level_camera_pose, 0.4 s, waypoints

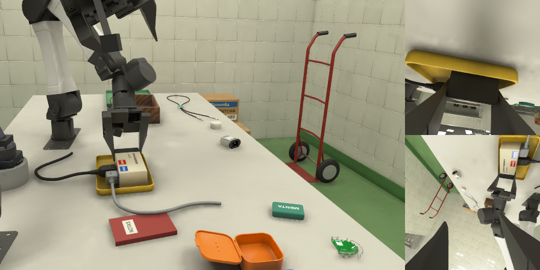R -112 49 609, 22 64 73, -86 49 -17, 75. L -175 332 841, 18 70 -69, 97 0 25, 60. Camera 358, 1 31 95, 100 -4 0
R472512402522564573414549483075 L456583460518570431597500525060

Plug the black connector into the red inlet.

L456583460518569430597501526075
